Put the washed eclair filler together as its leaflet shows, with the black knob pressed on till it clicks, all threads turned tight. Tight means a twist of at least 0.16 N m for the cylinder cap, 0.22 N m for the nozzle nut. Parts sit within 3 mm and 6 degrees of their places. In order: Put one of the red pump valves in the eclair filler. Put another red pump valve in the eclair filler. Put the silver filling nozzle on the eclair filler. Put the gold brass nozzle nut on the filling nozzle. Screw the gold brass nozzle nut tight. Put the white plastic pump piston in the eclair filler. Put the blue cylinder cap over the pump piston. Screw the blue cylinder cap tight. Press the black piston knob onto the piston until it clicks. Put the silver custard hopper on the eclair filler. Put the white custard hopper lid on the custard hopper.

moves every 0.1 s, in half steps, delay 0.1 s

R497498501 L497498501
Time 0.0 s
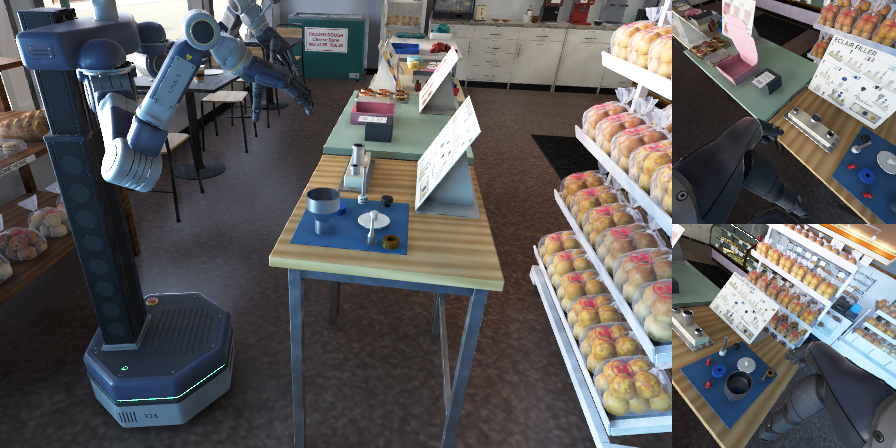C529 R469570505515596523597481516096t515488623i521606624m504606625r487607622l472604602e396589469 L460571628522584451441472425096t515512623i521394624m504394625r487393622l472396602e402556695

R497494501 L497496501
R497484501e502486501 L497486501e500488500
R497472501e500472500 L497470501e500472500
R497458501e502462501 L497458501e501462498
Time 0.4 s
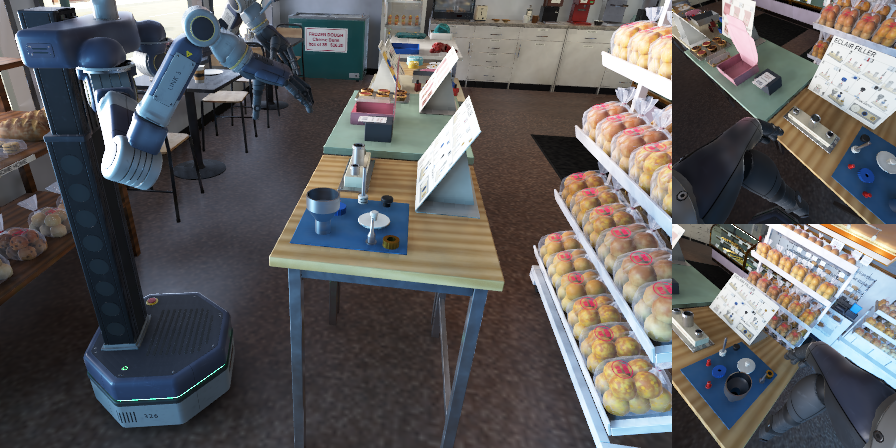C529 R469568505515596523597481516096t515488623i521606624m504606625r487607622l472604602e396588469 L460569628522584451441471425096t515512623i521394624m504394625r487393622l472396602e402555695

R496448503e506454501 L497450501e502458496
R496454503e504458500 L497456501e501460498
R497466501e500466500 L497464501e500466500
R498466499e502466501 L497464501e502468501
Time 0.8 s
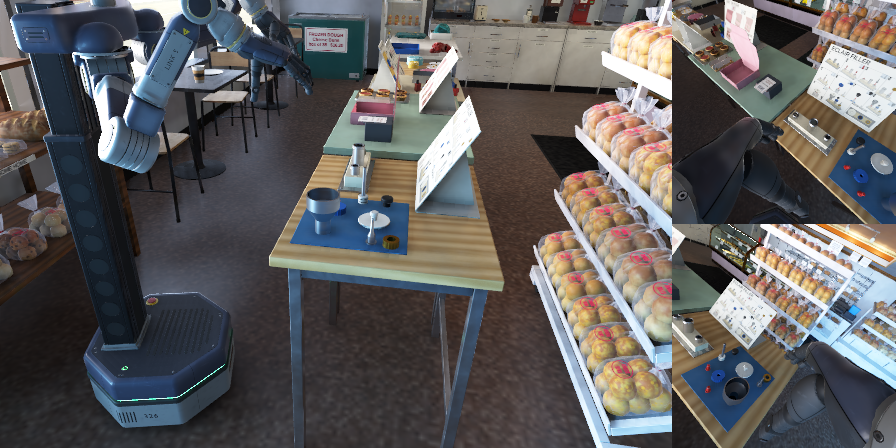C529 R469559505515596523597481516096t515488623i521606624m504606625r487607622l472604602e397579469 L460560628522584451441472425096t515512623i521394624m504394625r487393622l472396602e402546694

R497462501e502464501 L497464501e502466501
R497460501e502462501 L497462501e500464500
R497462501e502464501 L496464503e500466500
R497464501e502466501 L496464503e500466500
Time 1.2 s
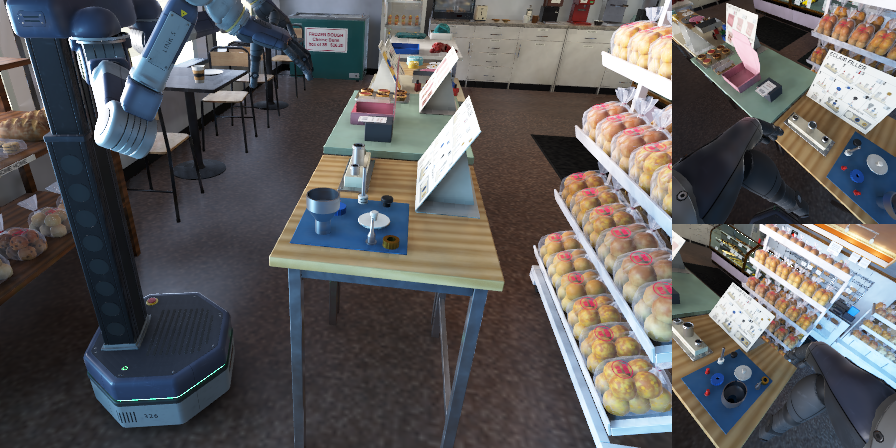C529 R469551505515596523597481516096t515488623i521606624m504606625r487607622l472604602e396571469 L460552628522584451441471425096t515512623i521394624m504394625r487393622l472396602e402538694

R498466504e501468503 L497466501e500468500
R498464504e502464501 L497464501e503464499
R497460501e500462500 L497462501e503464499
R496458500e500460500 L497460501e500462500
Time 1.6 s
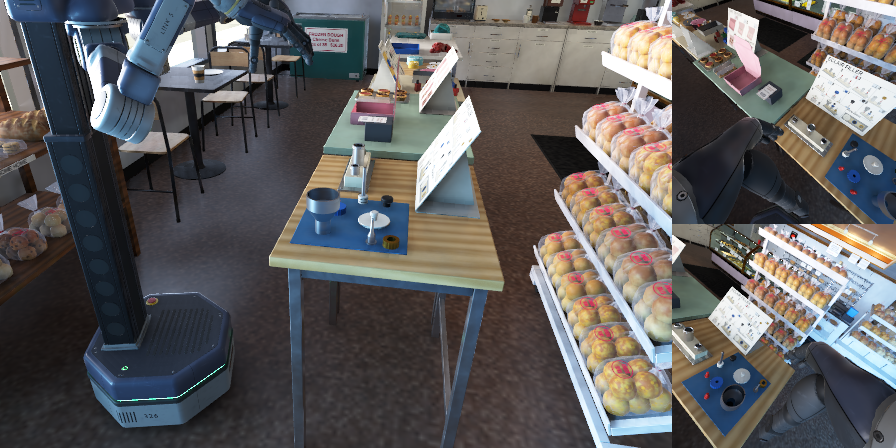C529 R469543505515596523597481516096t515488623i521606624m504606625r487607622l472604602e397563469 L460544628522584451441471425096t515512623i521394624m504394625r487393622l472396602e402531694

R497460501e502462501 L497460501e500462500
R497468501e499468502 L497468501e499466502
R497482501e496482503 L497482501e499478502
hold
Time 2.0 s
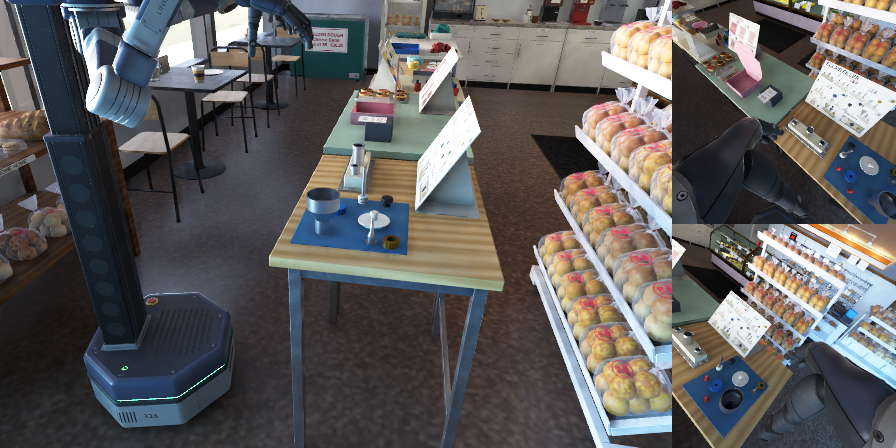C529 R469536505515596523597481516096t515488623i521606624m504606625r487607622l472604602e396555469 L460537628522584451441471425096t515512623i521394624m504394625r487393622l472396602e402522695

hold
hold
hold
hold
Le506508496
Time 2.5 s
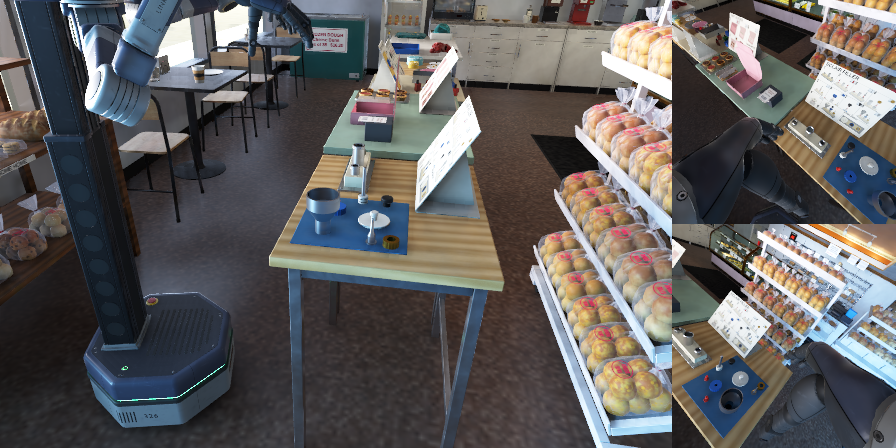C529 R469536505515596523597481516096t515488623i521606624m504606625r487607622l472604602e396555469 L460537628522584451441471425096t515512623i521394624m504394625r487393622l472396602e402521695

Le518530491
Le523538487
Le517528489
hold
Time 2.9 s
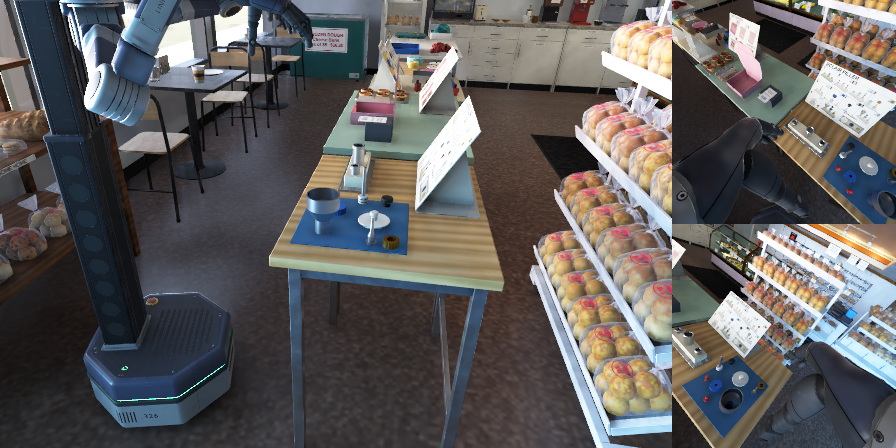C529 R469536505515596523597481516096t515488623i521606624m504606625r487607622l472604602e396555469 L460536628522584451441471425096t515512623i521394624m504394625r487393622l472396602e405526693

hold
hold
B502499497
B509496488
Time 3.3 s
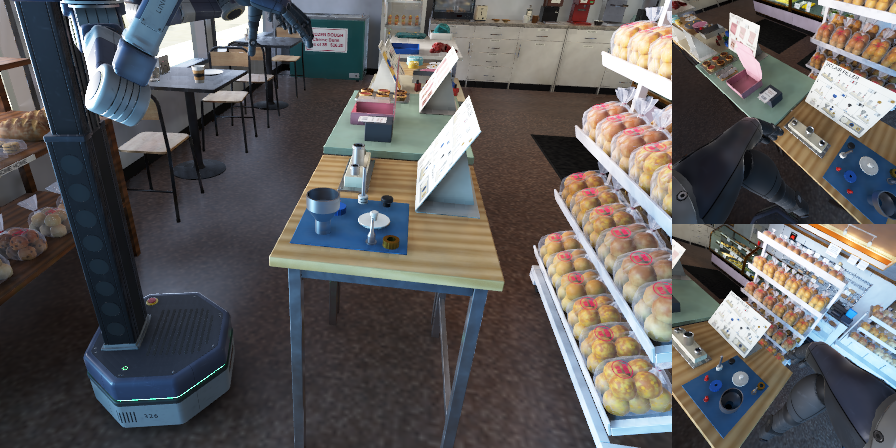C529 R469536505515596523597481516096t515488623i521606624m504606625r487607622l472604602e396555469 L460537628522584451441471425096t515512623i521394624m504394625r487393622l472396602e406527692

B519491474
B530485461
B538480450
B544476441
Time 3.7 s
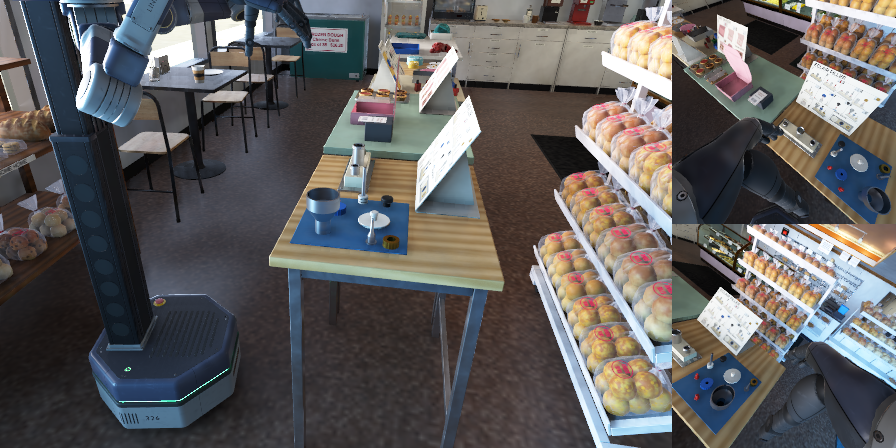C529 R469535494517596521598481509096t515488623i521606624m504606625r487607622l472604602e396554462 L469536617519584449435471429096t515512623i521394624m504394625r487393622l472396602e421527684

B547474435
B548474434
B547475436
B543477442
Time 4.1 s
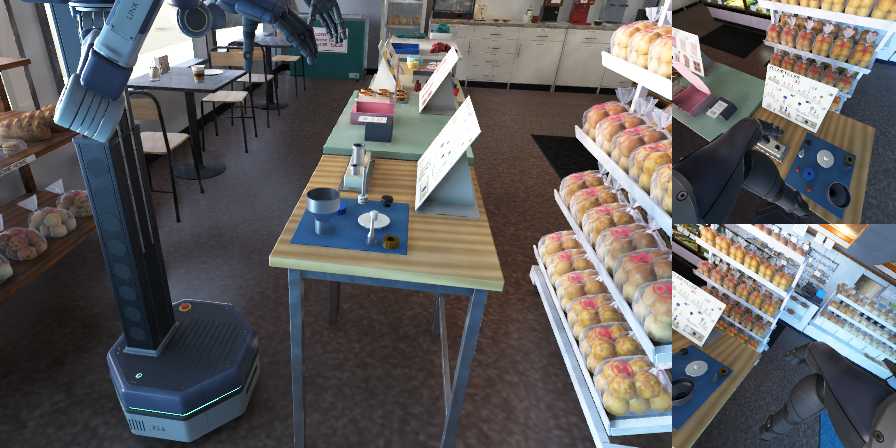C529 R473536460520596518598482490096t515488623i521606624m504606625r487607622l472604602e392555444 L496537580508584447423471443096t515512623i521394624m504394625r487393622l472396602e459527657

B536481450
L495498506 B528485461
B519491475
B509496489
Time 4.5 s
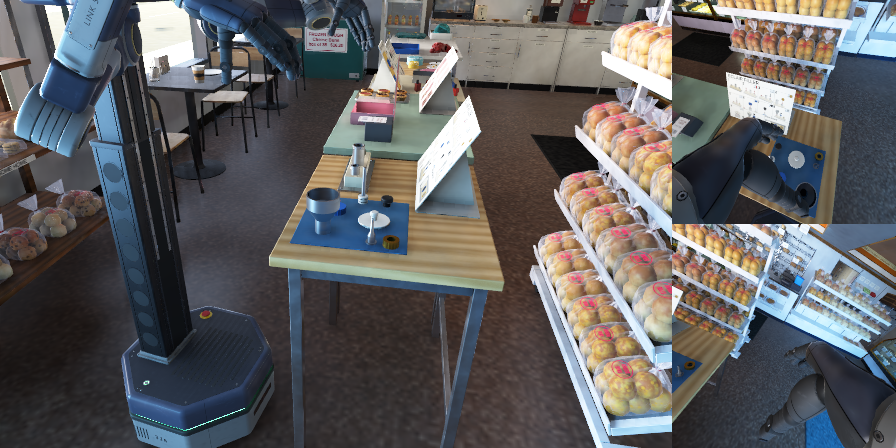C529 R468536432523596515595481475096t515488623i521606624m504606625r487607622l472604602e386555430 L510537548500584446415471455096t515512623i521394624m504394625r487393622l472396602e485527630

hold
hold
hold
hold
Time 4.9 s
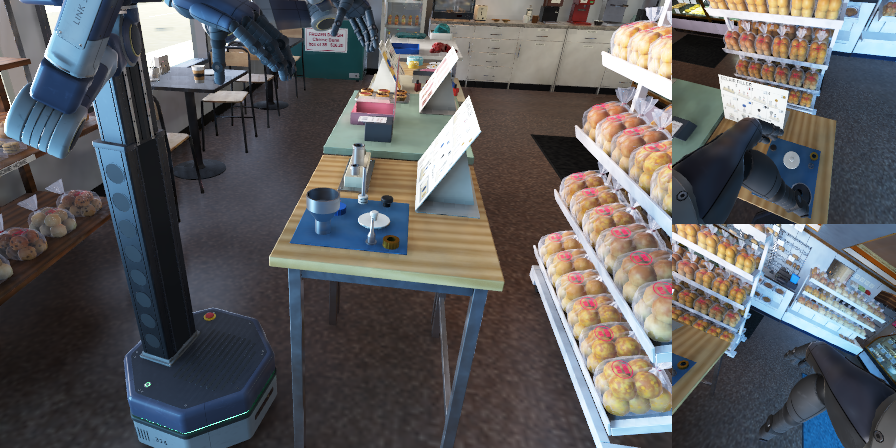C529 R467535430523596514595481474096t515488623i521606624m504606625r487607622l472604602e386554428 L510536546499584446414472457096t515512623i521394624m504394625r487393622l472396602e488527627

hold
R501500498 L501500498
Li498500500m500512501r500507501l500501501
Li496500500m500543488r500533498l502518507
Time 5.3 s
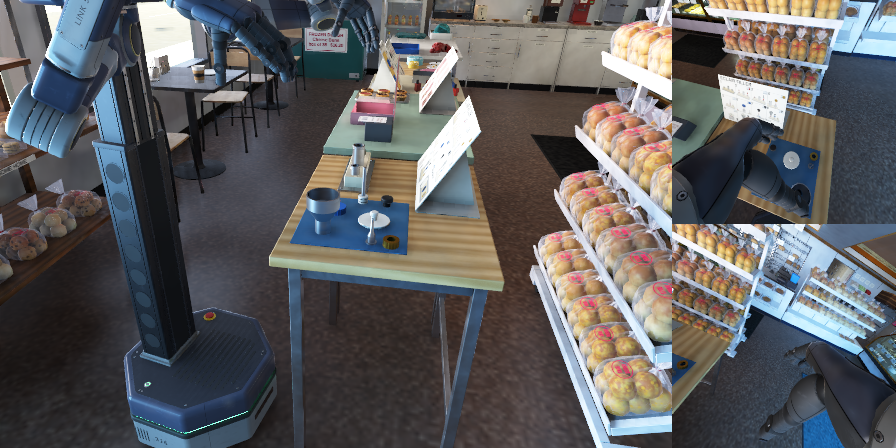C529 R468536429523596514595481474096t515488623i521606624m504606625r487607622l472604602e386554428 L511537545499584446415471457096t515512623i521394624m504394625r487393622l472396602e488527627

Li495500500m501559464r502562474l505549500
Lm502545454r502555453l507563474
Li498500500m502521465r503532452l505544454
Lm501505485l503517458
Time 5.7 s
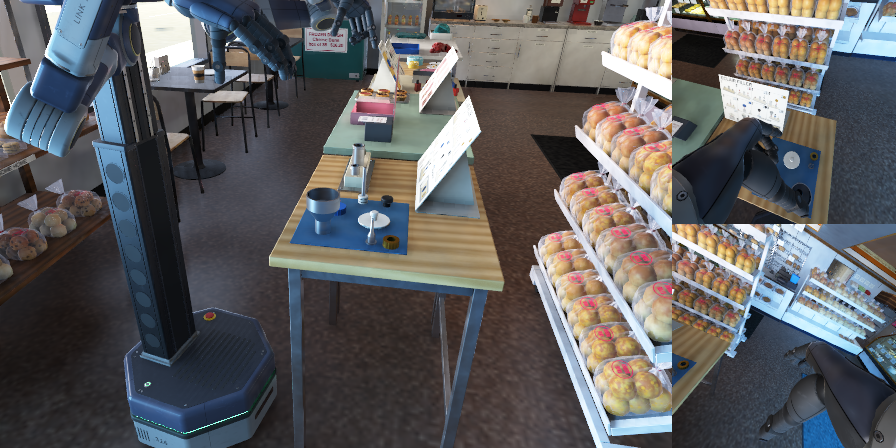C529 R467535430523596514595481474096t515488623i521606624m504606625r487607622l472604602e386554428 L510536545499584446415471457074t515512623i516395624m505452594r489453598l476445602e488527627

Lm501502493r500501491l500501480
Lm500500495r500500497l501500497
L492504507t500493501i500507501r500499495l500499498e496496507
L483518511499498497500t500488501i500511501e490494520
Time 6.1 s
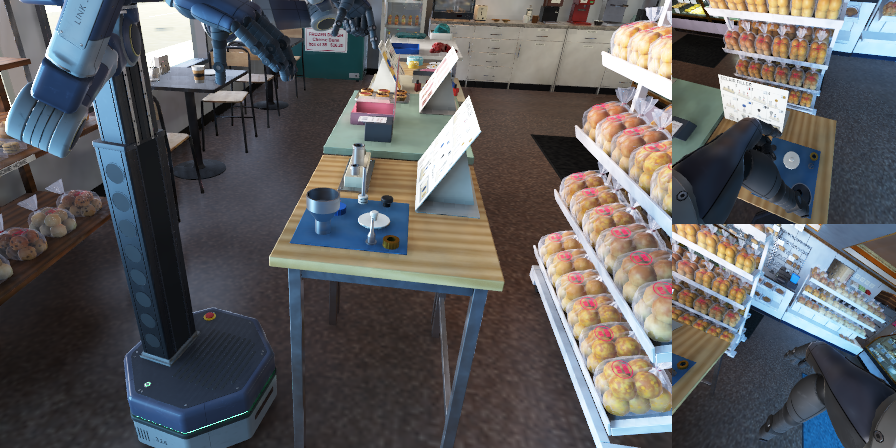C529 R467535430523596514595481474096t515488623i521606624m504606625r487607622l472604602e386554428 L511536545499584446415471457072t515512623i516395624m506457576r490460570l478462562e488527627

L475538514501496494500t500487501i500512501e483488534
L473560513501496494500t500487500i500513500e477486540
L474576511501494494500t500487500i500514500e477486540
L472590510501494494500t500487500i500513500e484500528
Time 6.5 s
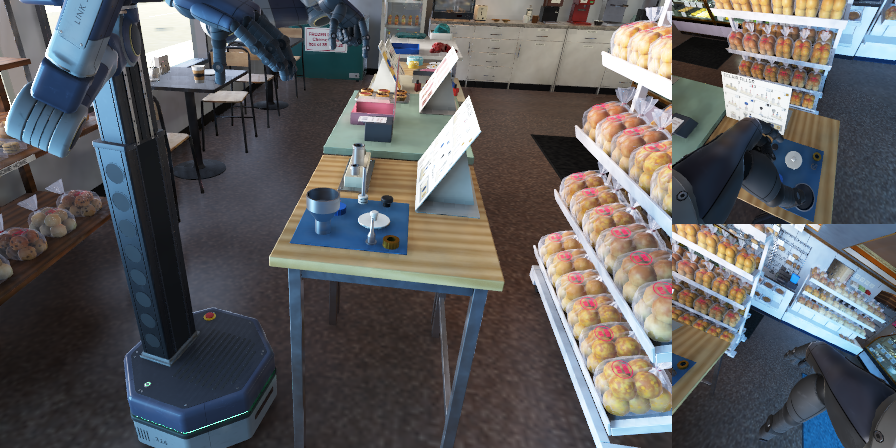C529 R467535430523596514595481474096t515488623i521606624m504606625r487607622l472604602e386554428 L507545547503584447415475454051t515498624i516409625m506456574r490460566l478461560e485525634

L472596510503494495500t500487500i500513500e494522515
L472598510504494493500t500489500i500506500e502534505
L472598510502494492500i500505500e503538499
L472598510502492492500t500499500i500503500e508544493
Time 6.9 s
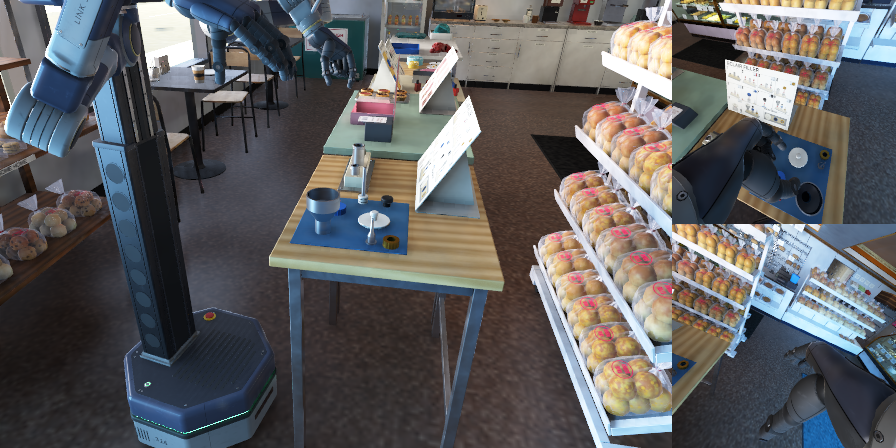C529 R467535430523596514595481474096t515488623i521606624m504606625r487607622l472604602e386554428 L501565549510585448416480450027t515483624i516425625m506456574r490460566l478461560e483528638

L473598509504492493500t500498500i499503500e510562485
L473598509504494493500t500495499i500506499m500500499l501500499e507562481
L475598510504494493500t500499500i500501500m501500500l501500500e506552480
L475598510504492493500t500495499i500505499m500500499l501500499
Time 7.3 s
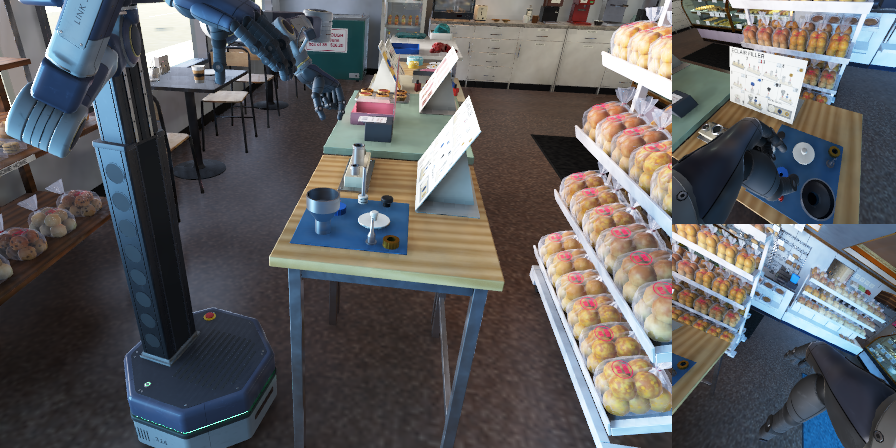C529 R467535430523596514595481474096t515488623i521606624m504606625r487607622l472604602e386554428 L496587551518585451418485445021t515479624i515428625m506456574r490460566l478461560e484540635

L477598510504492493500t500502501i500498501m500500501l500501500e491584482
L478598509504494493500t500501500e470610493
L478600509502494492500e452618502
L478600509502492492500t500501500e440612503
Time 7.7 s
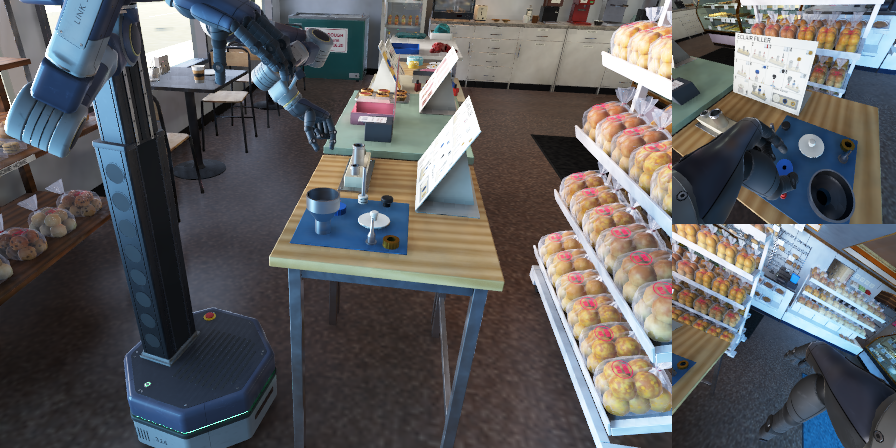C529 R467535430523596514595481474096t515488623i521606624m504606625r487607622l472604602e386554428 L492609552524585454420491441020t515478624i516428626m506457574r490460566l479461560e482558632

L478598509504492493500e430602505
L480596508504494493500e423590505
L483588507504494493500e424574504
L487572504501494494500e435556500
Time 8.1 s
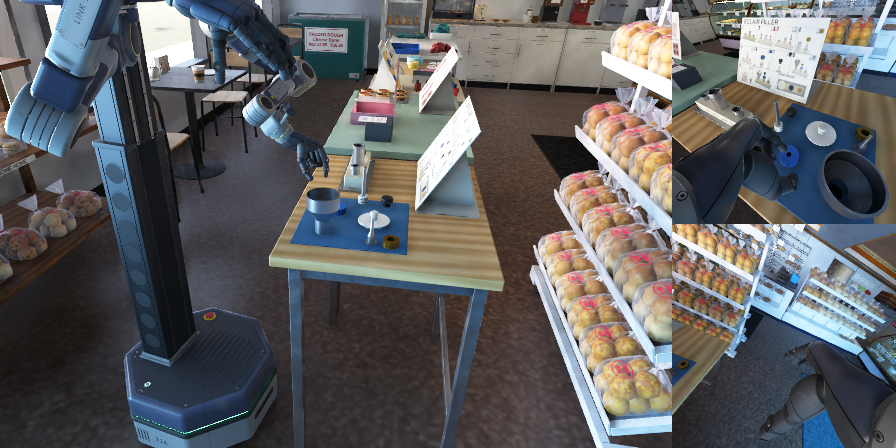C529 R467535430523596514595481474096t515488623i521606624m504606625r487607622l472604602e386554428 L487631554531585457422497437022t515479624i516428626m506457574r490460566l478461560e467580633

L492554503500496496500e462534496
L495536502501498498500
L496520503
L498508504
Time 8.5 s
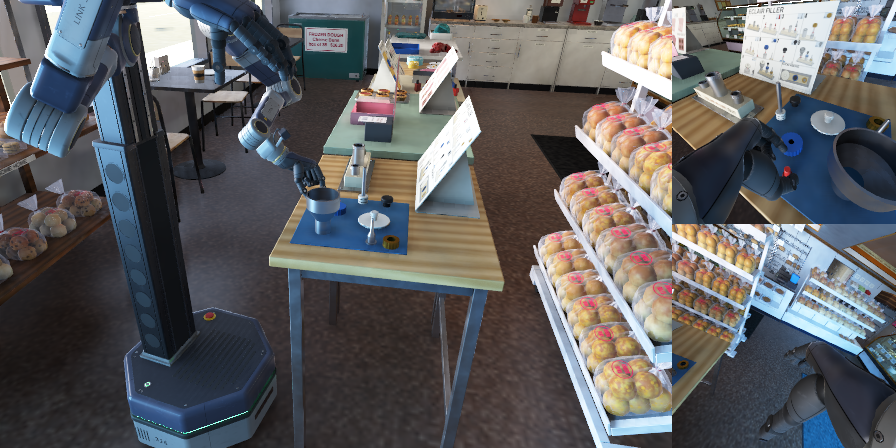C529 R467535430523596514595481474096t515488623i521606624m504606625r487607622l472604602e386554428 L486644554535584459424500435022t515479624i516428626m506457574r490460566l478461560e458589632

hold
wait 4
L498498504
hold
hold
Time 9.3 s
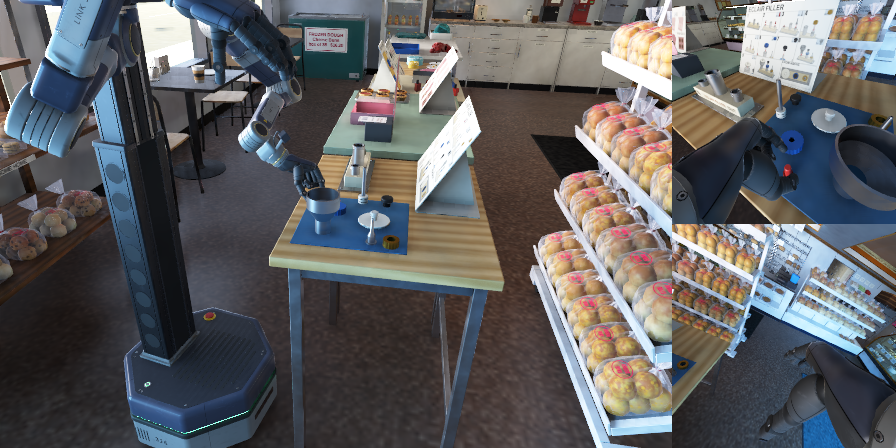C529 R467535430523596514595481474096t515488623i521606624m504606625r487607622l472604602e386554428 L485645555535584459424500435022t515479624i516428626m506457574r490460566l478461560e458589632

L501510503t500497500i499504500
L501522503501498498500t500495500i499506500
L499528502t500495500i500506500
L497528501t500496500i500507500e483510498
